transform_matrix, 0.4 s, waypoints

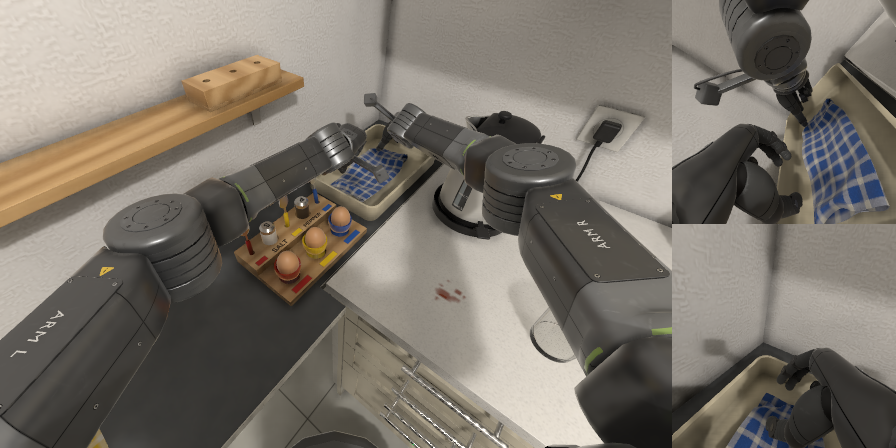R 795 -303 56, 46 21 -86, 72 -66 21, 42, tips 15 19 124, 24 75 125, 6 75 125, -10 40 66, -21 39 60. L 688 -173 82, 46 0 -89, -70 62 -37, 42, tips 15 -18 125, 24 -75 125, 6 -75 125, -10 -41 66, -22 -39 60. Base. Head -11 46. Camera 82 -18 520, 67 -14 -73, -20 -98 0
right matrix: 0.529 0.717 0.455 0.795 0.716 -0.664 0.214 -0.303 0.455 0.213 -0.864 0.056; gripper: 0.042; thumb: 0.015 0.019 0.124; index: 0.024 0.075 0.125; middle: 0.006 0.075 0.125; ring: -0.010 0.040 0.066; little: -0.021 0.039 0.060
left matrix: -0.545 -0.698 0.464 0.688 -0.788 0.616 0.001 -0.173 -0.287 -0.365 -0.886 0.082; gripper: 0.042; thumb: 0.015 -0.018 0.125; index: 0.024 -0.075 0.125; middle: 0.006 -0.075 0.125; ring: -0.010 -0.041 0.066; little: -0.022 -0.039 0.060
base: 0.000 0.000 0.000
head: -0.199 0.801

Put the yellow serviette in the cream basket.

right matrix: 0.565 0.756 0.330 0.779 0.777 -0.623 0.095 -0.308 0.277 0.202 -0.939 0.091; index: 0.024 0.076 0.125
left matrix: -0.530 -0.736 0.422 0.671 -0.822 0.569 -0.040 -0.180 -0.210 -0.368 -0.906 0.110; index: 0.024 -0.076 0.125; little: -0.021 -0.039 0.060
head: -0.201 0.803
